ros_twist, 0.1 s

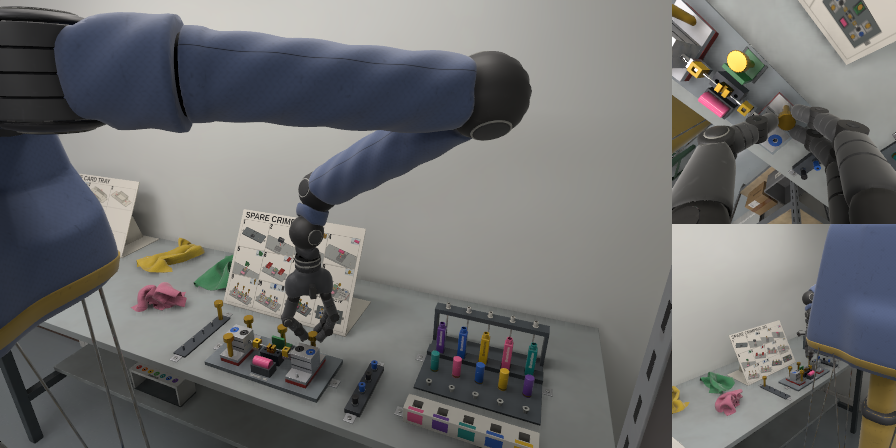R 489 -343 900, -1 1 -100, 65 -76 -1, 15, tips 0 -19 176, 15 19 177, -15 19 178. Base. Camera -276 -783 1543, 83 40 -38, 42 -91 -3

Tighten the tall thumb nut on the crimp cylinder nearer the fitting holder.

twist: {linear: {x: 0.004, y: 0.005, z: 0.000}, angular: {x: -0.04, y: 0.01, z: -1.77}}
gripper: {position: 0.000}
thumb: {thumb_x: 0.000, thumb_y: 0.000, thumb_z: 0.000}
index: {index_x: 0.000, index_y: 0.000, index_z: 0.000}
middle: {middle_x: 0.000, middle_y: 0.000, middle_z: 0.000}
cmd_vel: {linear: {x: 0.000, y: 0.000}, angular: {z: 0.00}}
